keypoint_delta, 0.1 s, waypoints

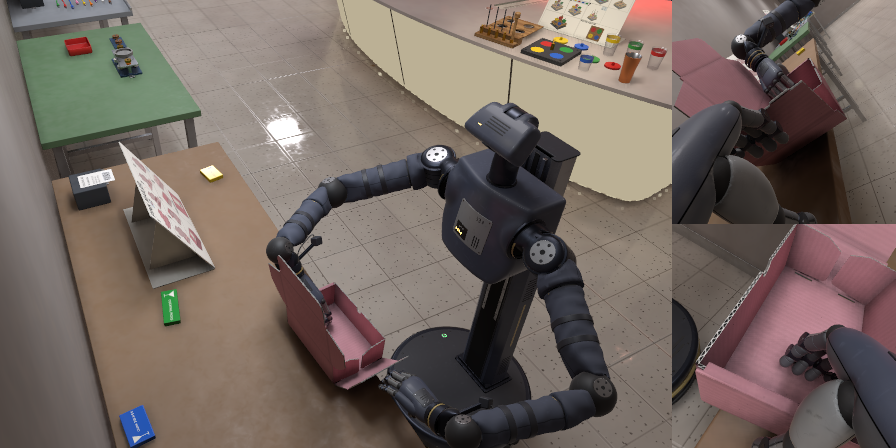R -18 1220 1082, 19 96 21, 55 8 -83, 72, tips 15 4 125, 21 90 126, 4 90 125, -12 91 122, -28 92 108. L 187 1168 771, -29 87 40, 49 49 -72, 70, tips 15 -4 125, 21 -89 126, 4 -89 125, -13 -90 122, -27 -92 108. Base. Camera 2045, 2 64 77, 100 -3 0

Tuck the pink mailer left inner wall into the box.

R500509498497496510503500503t500500499i500500500m500500500r496505500l500500500 L499500499503502498498498504t500500500i501500500m500500500r500500500l500500500 B500500500
